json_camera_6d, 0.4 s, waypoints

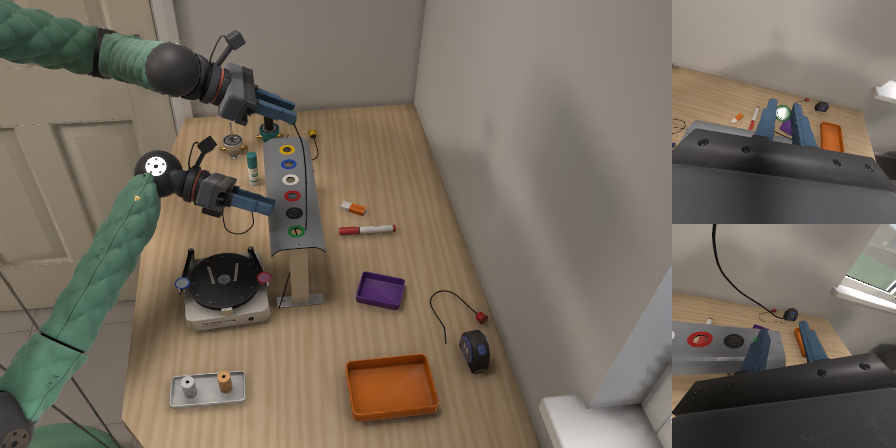R -129 -33 1185, 96 29 5, -1 22 -97, 42. L -86 -200 1122, 87 25 43, 15 70 -70, 20. Base. Camera 1078, 1 -71 -71
{"right": {"position": [-0.129, -0.033, 1.185], "rotation": [0.290, -0.932, -0.218, -0.013, 0.224, -0.974], "gripper": 0.042}, "left": {"position": [-0.086, -0.200, 1.122], "rotation": [0.475, -0.672, -0.568, 0.149, 0.697, -0.701], "gripper": 0.020}, "base": [0.000, 0.000, 0.000]}

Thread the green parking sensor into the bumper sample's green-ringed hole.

{"right": {"position": [-0.098, -0.035, 1.196], "rotation": [0.272, -0.941, -0.199, -0.041, 0.195, -0.980], "gripper": 0.042}, "left": {"position": [-0.085, -0.199, 1.121], "rotation": [0.475, -0.672, -0.568, 0.148, 0.698, -0.701], "gripper": 0.000}, "base": [0.000, 0.000, 0.000]}
